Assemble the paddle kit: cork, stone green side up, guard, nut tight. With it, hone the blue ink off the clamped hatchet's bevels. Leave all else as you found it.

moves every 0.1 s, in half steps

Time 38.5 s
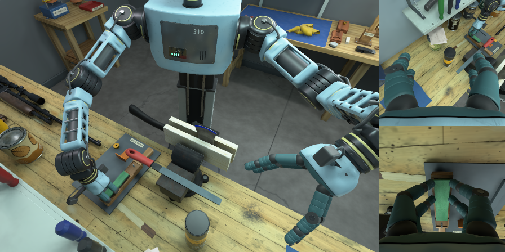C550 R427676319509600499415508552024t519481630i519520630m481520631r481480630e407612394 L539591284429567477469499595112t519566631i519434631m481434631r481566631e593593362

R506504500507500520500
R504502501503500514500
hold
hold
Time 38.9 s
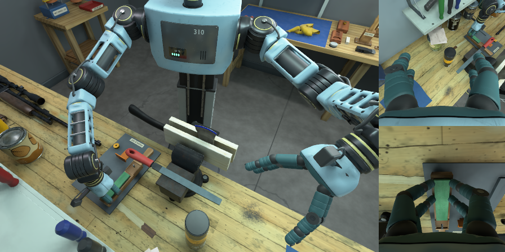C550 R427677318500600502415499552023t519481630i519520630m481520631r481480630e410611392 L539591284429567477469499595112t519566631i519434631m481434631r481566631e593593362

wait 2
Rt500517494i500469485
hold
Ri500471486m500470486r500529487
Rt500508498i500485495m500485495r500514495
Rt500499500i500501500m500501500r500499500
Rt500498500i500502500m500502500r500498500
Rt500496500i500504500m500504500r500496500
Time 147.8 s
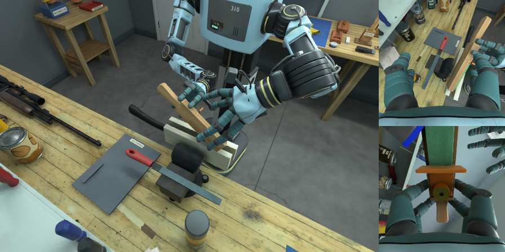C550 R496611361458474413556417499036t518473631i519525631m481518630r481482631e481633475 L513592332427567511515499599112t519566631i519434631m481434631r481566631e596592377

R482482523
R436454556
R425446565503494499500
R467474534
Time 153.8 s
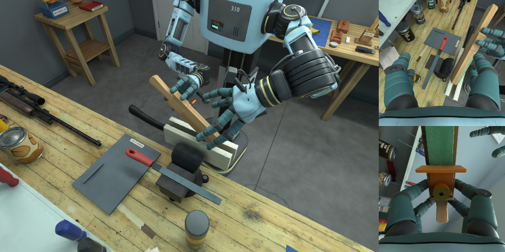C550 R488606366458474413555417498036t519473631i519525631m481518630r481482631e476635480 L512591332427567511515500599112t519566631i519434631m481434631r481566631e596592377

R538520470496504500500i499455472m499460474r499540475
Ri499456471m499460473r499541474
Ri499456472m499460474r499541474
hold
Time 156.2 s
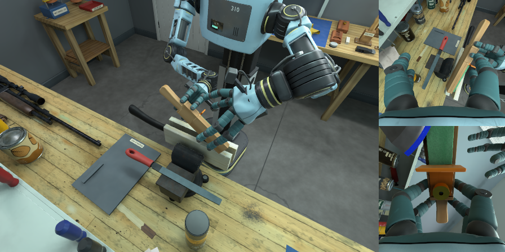C550 R498611360459476412555417497036t519473631i519525631m481517630r481482631e482634476 L513592332427567511515499599112t519566631i519434631m481434631r481566631e596592377

R485484522
R437454555e435508543
R425446565e428504546
R467474534
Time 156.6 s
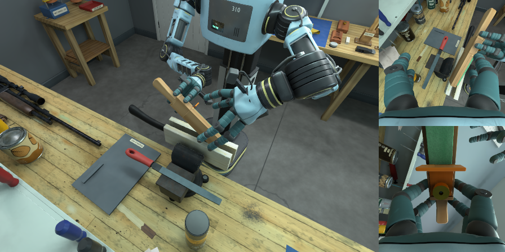C550 R489606366460477412555416497036t519473631i519525631m481517630r481482631e476635480 L513591332427567511515499599112t519566631i519434631m481434631r481566631e596592377

R525512493
R569542461503496499500
R583550454
R539522483
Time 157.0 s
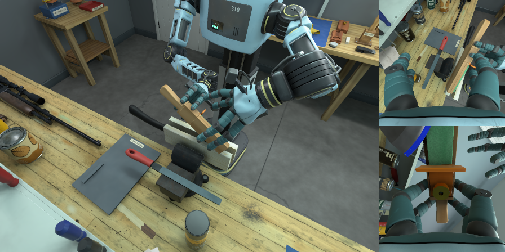C550 R498611360459477412555417497036t519473631i519525631m481517630r481482631e482634476 L513592332427567511515499599112t519566631i519434631m481434631r481566631e596592377

R484484524
R437454555e433508542
R425446563e428504546
R467474534
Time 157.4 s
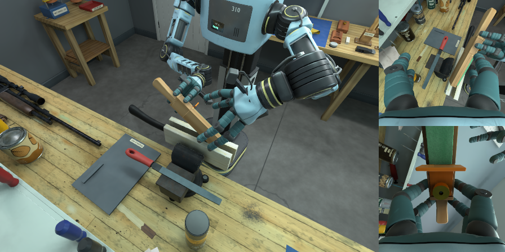C550 R489606366459477411555416496036t519473631i519525631m481517630r481482631e477635480 L513591332427567511515499599112t519566631i519434631m481434631r481566631e596592377

R524512494
R569544461
R583552454
R539522483
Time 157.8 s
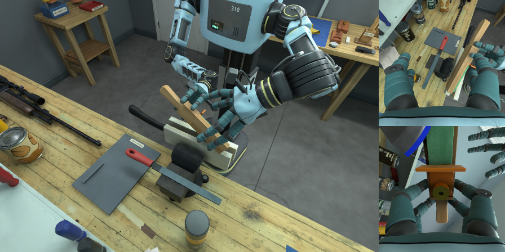C550 R498611360459477412555417497036t519473631i519525631m481517630r481482631e482634476 L513592332427567511515499599112t519566631i519434631m481434631r481566631e596592377

R484484524
R437454555e433506542
R425446563
R467474534
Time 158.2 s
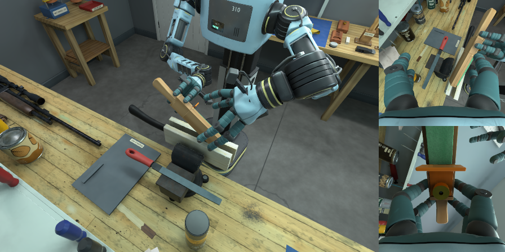C550 R489606366459477411555416496036t519473631i519525631m481517630r481482631e477635480 L513591332427567511515499599112t519566631i519434631m481434631r481566631e596592377

R525512493
R569542461
R581550453503494499500
R539522483
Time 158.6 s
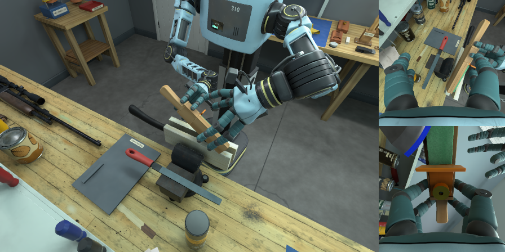C550 R498611360459477412555416497036t519473631i519525631m481517630r481482631e482634476 L513592331427567511515499599112t519566631i519434631m481434631r481566631e596592377

R484484524
R438454557e433508542
R426446565
R467474534
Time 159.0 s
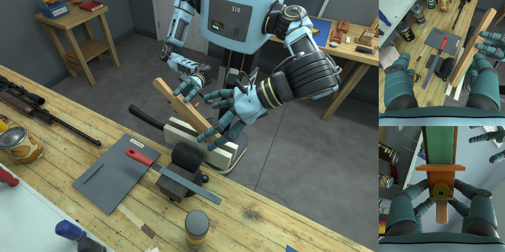C550 R489606366460477411554416497036t519473631i519525631m481517630r481482631e477635480 L513592332427567511515499599112t519566631i519434631m481434631r481566631e596592377

R525512493
R569542461
R581550453
R539522483
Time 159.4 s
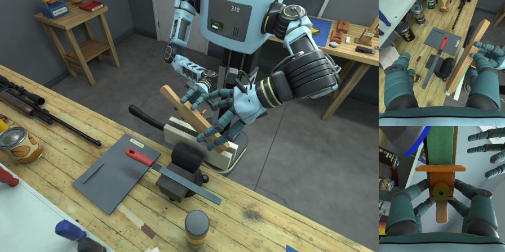C550 R498611360459477412555416497036t519473631i519525631m481517630r481482631e482635476 L513592332427567511515499599112t519566631i519434631m481434631r481566631e596592377

R482484523
R438456557e437508544
R426450567501496498500e431506548
R465476540501498498500e467502523
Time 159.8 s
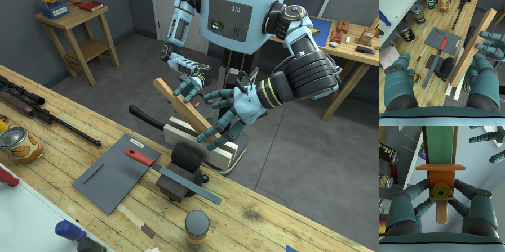C550 R489606366460477411554416497036t519473631i519525631m481517630r481482631e477636480 L513591332427567511515499599112t519566631i519434631m481434631r481566631e596592377

R510508506499500497500t499531487m500461475e506500496
R532520489e521498485
R530518490e514500491
hold
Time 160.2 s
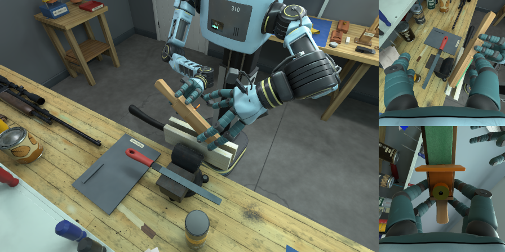C550 R492608365458476413554416497036t518473631i519525630m481518630r481482631e479636479 L513592331427567512515499599112t519566631i519434631m481434631r481566631e596592377

hold
R503500510503494499500
hold
hold
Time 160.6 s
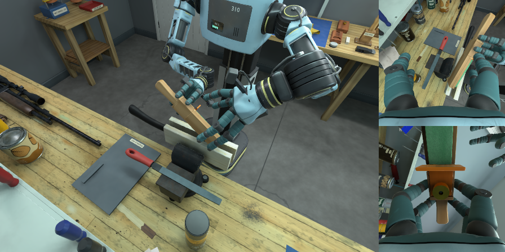C550 R492609365458476412554416497036t518473631i519525630m481518630r481482631e479636479 L513592332427567511515499599112t519566631i519434631m481434631r481566631e596592377

R525518491503496499500
R542530480501498498500
R520516499
R477486532501498496500
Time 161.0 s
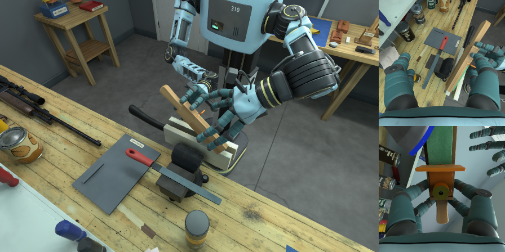C550 R496612362457476413554416497036t518473631i519525630m481518630r481482631e483635477 L513592332427567511515499599112t519566631i519434631m481434631r481566631e596592377

R436462563501498496500
R423454573
R464478542501498498500
R519512497e510494487
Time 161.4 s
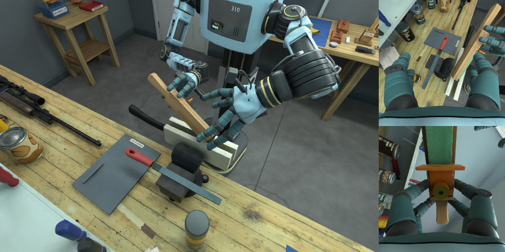C550 R486607370455477414552415496036t518473631i519525630m481518630r481482631e476638484 L512591332427567511515499599112t519566631i519434631m481434631r481566631e596592377

R567542458
R582552445
R540522480
R483482526
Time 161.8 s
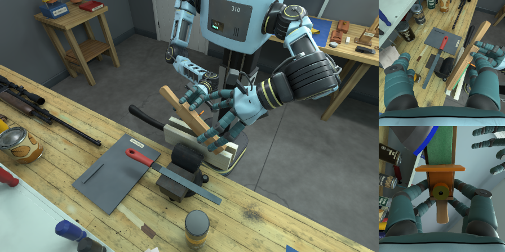C550 R495613363455477414553415496036t518473631i519525630m481518630r481482631e484636477 L513592331427567512515499599112t519566631i519434631m481434631r481566631e596592377

R435452565
R420444576e426508555
R465474540e464500524
R525512491e513494484
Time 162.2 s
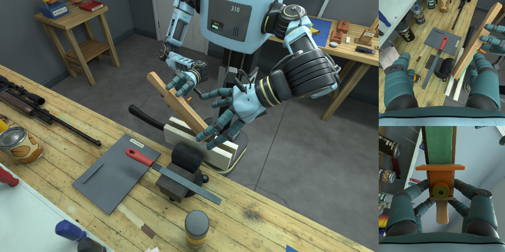C550 R485606371455477414552415496036t518473631i519525630m481518630r481482631e475638484 L512591332427567511515500599112t519566631i519434631m481434631r481566631e596592377

R574544450e553490454
R588552441
R543522478
R483482527
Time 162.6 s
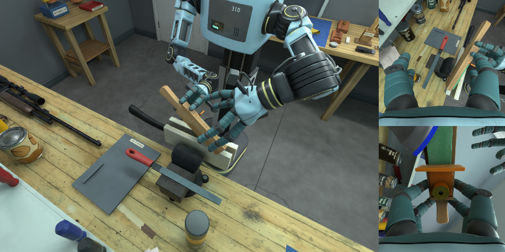C550 R495613363455477414553415496036t518473631i519525630m481518630r481482631e484636477 L513592331426567512515499599112t519566631i519434631m481434631r481566631e596592377

R433452566
R418444575
R465474538
R528514490e513494484
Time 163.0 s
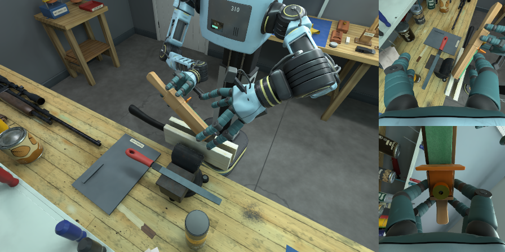C550 R485606371455477414552415496036t518473631i519525630m481518630r481482631e476638485 L512591332427567511515500599112t519566631i519434631m481434631r481566631e596592377

R576544451
R588552441
R541522478
R483482527
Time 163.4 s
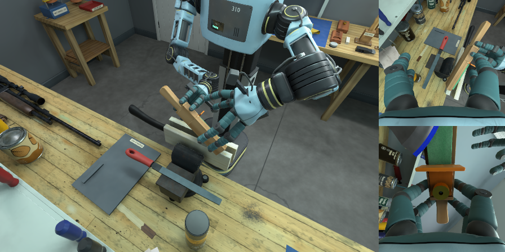C550 R495613362455477414553415496036t518473631i519525630m481518630r481482631e484636477 L513592331426567512515499599112t519566631i519434631m481434631r481566631e596592377

R433452566
R420444576e426508556
R465474538
R526512489
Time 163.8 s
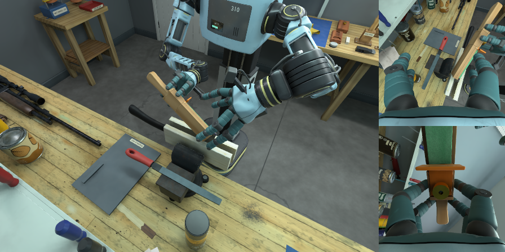C550 R485606371455477414552415496036t518473631i519525630m481518630r481482631e475638485 L512591332427567511515500599112t519566631i519434631m481434631r481566631e596592377

R574544450
R588552443
R543522478
R483484527
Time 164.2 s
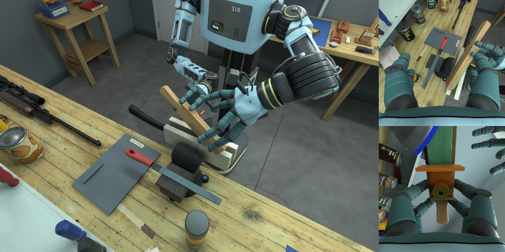C550 R495612363455477414553415496036t518473631i519525630m481518630r481482631e484636478 L513592331426567512515499599112t519566631i519434631m481434631r481566631e596592377

R433452566e432510550
R420444576
R465474538
R526514489
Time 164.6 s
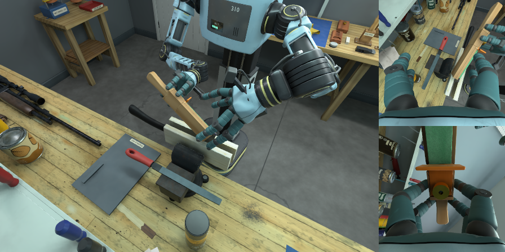C550 R485606371455477414552415496036t518473631i519525630m481518630r481482631e475638485 L512591332427567511515500599112t519566631i519434631m481434631r481566631e596592377

R574544450
R588552443503494499500t501531486m500461476
R543522478
R481484527e470502520
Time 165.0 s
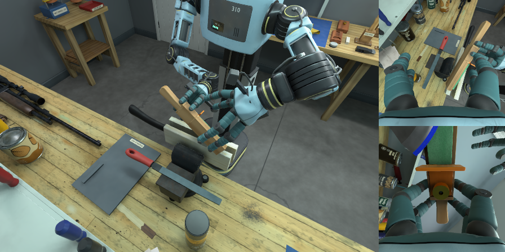C550 R495613363455477414553415496036t519473631i519525630m481518630r481482631e484637478 L513592331427567512515499599112t519566631i519434631m481434631r481566631e596592377

R433452564503496499500
R420444571500498500500
R464474531496504500500
R518508481492510499500
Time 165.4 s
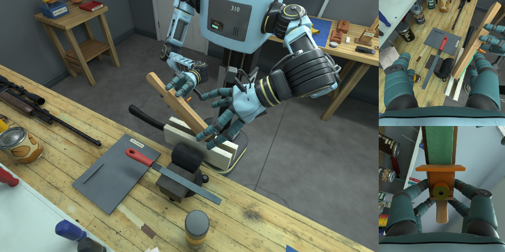C550 R485606370454476415553415496036t519473631i519525630m481518630r481482631e476638484 L512591333427567511515500599112t519566631i519434631m481434631r481566631e596592377

R541522463
hold
hold
hold
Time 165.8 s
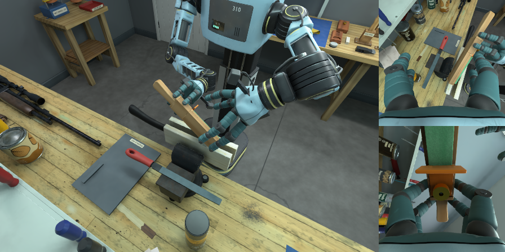C550 R490609365451474417552415496035t519473630i519525630m481518630r481482631e483637479 L513592331426567512515499599112t519566631i519434631m481434631r481566631e596592377

hold
hold
R503498503
hold
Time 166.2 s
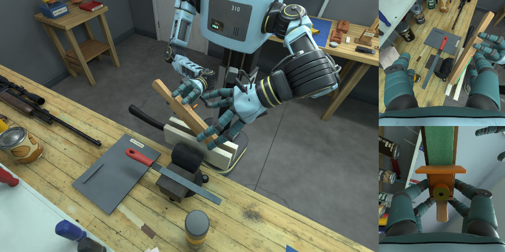C550 R490609366452474416552415496035t519473630i519525630m481518630r481482631e483637479 L513591332427567511515499599112t519566631i519434631m481434631r481566631e596592377

R503498503
R500498504498500499500
hold
hold
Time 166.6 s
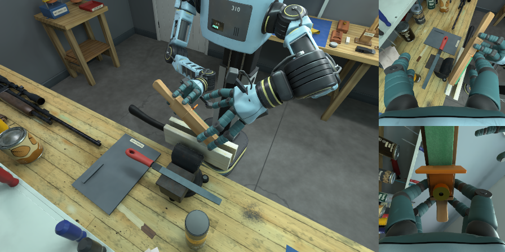C550 R490609366452474416552415496035t519473630i519525630m481518630r481482631e483637479 L513591332427567511515499599112t519566631i519434631m481434631r481566631e596592377

hold
hold
R533518487504490500500
R556534477510484497500
R530516499510484497500e492500503
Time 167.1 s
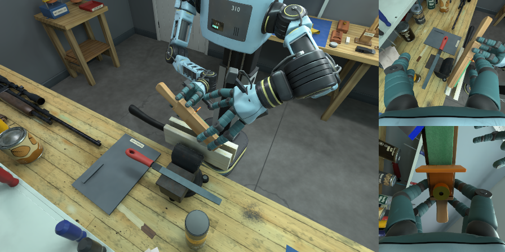C550 R494612364455476414553415496036t519473630i519525630m481518630r481482631e484637478 L513591332427567511515499599112t519566631i519434631m481434631r481566631e596592377

R480482535
R437452565503492499500
R425444575
R468472541
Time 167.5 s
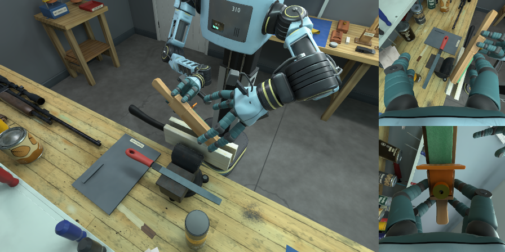C550 R488608369457478412552415496036t519473630i519525631m481518630r481482631e477638484 L513592331427567512515499599112t519566631i519434631m481434631r481566631e596592377

R526512493
R573544452
R588552441e557486450
R543522478
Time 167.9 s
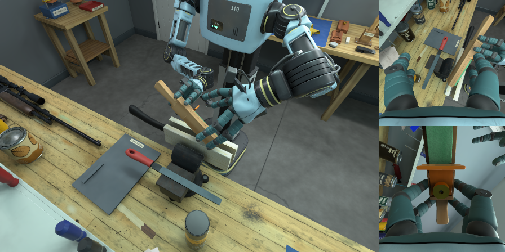C550 R493612365456477413552415496036t519473630i519525631m481518630r481482631e483637480 L512591332427567511515499599112t519566631i519434631m481434631r481566631e596592377

R483482526
R435452566
R422444576
R467474540
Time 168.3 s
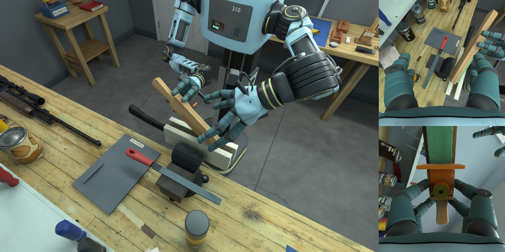C550 R488608369457478412552415496036t519473630i519525631m481518630r481482631e477638484 L513592332427567511515499599112t519566631i519434631m481434631r481566631e596592377

R525512491e510494485
R574544450
R588552441
R543522478
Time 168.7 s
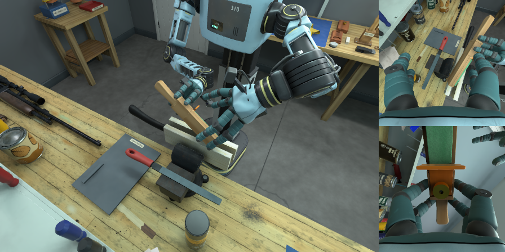C550 R493612364456477413552415496036t519473630i519525631m481518630r481482631e482637480 L513592332427567511515499599112t519566631i519434631m481434631r481566631e596592377

R483484527
R435452566
R420444576e426506556
R467472539
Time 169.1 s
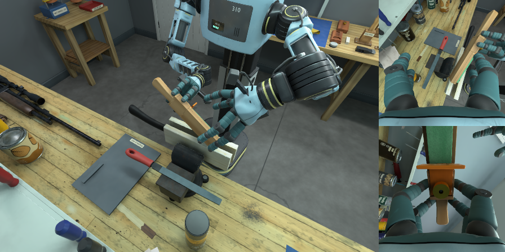C550 R487608369457478412552415496036t519473630i519525631m481518630r481482631e477638485 L513592332427567512515499599112t519566631i519434631m481434631r481566631e596592377

R526512489
R576544451
R588552443
R543522478
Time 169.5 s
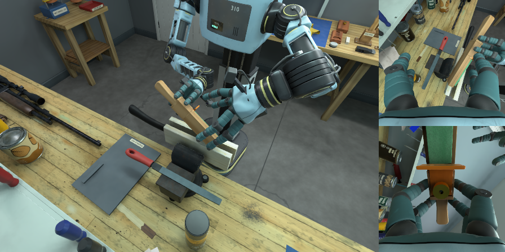C550 R493612365456477413552415496036t519473630i519525631m481518630r481482631e483637480 L513592332427567511515499599112t519566631i519434631m481434631r481566631e596592377

R483484527
R433452566e432510550
R420444576503494499500
R467472539
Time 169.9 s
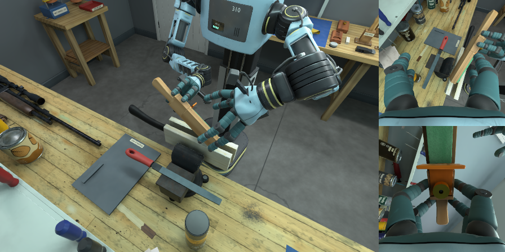C550 R487608369457478412552415496036t519473630i519525631m481518630r481482631e477638485 L513592332427567511515499599112t519566631i519434631m481434631r481566631e596592377

R528512490
R576544451
R588552441
R543522478
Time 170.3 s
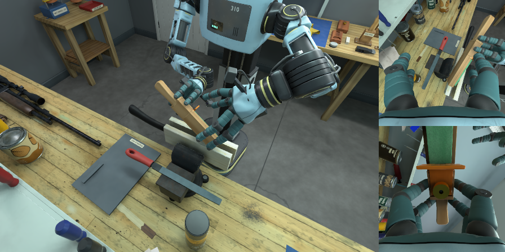C550 R493612364457477413552415496036t519473630i519525631m481518630r481482631e483638480 L513592332427567511515499599112t519566631i519434631m481434631r481566631e596592377

R483484527e470504520
R435452566e432508550
R420444576
R467472539
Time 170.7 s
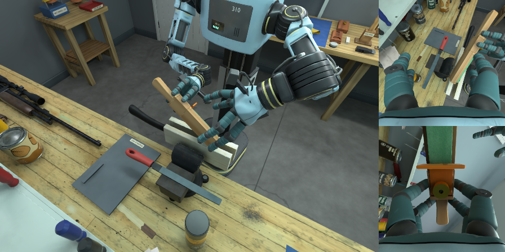C550 R487608369457478412552415496036t519473630i519525631m481518630r481482631e477638485 L513592332427567511515499599112t519566631i519434631m481434631r481566631e596592377

R528512490
R576544451
R588552443
R543522478
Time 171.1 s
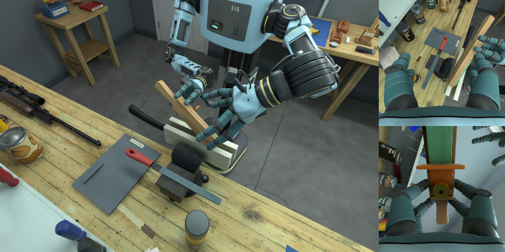C550 R493612365457477413552415496036t519473630i519525631m481518630r481482631e483638480 L513592332427567511515499599112t519566631i519434631m481434631r481566631e596592377

R483484527e468504520
R433452566
R420444576
R467474539501494498500t499531486i501456472m501461476r501541474
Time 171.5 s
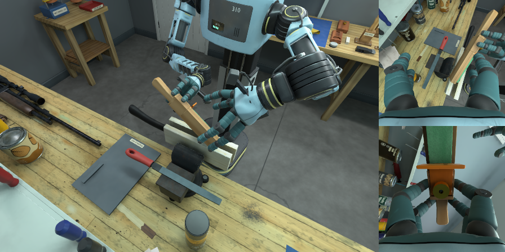C550 R487608369457478412552415496036t519473630i519525631m481518630r481482631e477639485 L513592332427567512515499599112t519566631i519434631m481434631r481566631e596592377

R524510494
R545524475i501456472m501461476r501541474
R538518481i501456472m501461476r501541474
Ri501456472m501461476r501541474
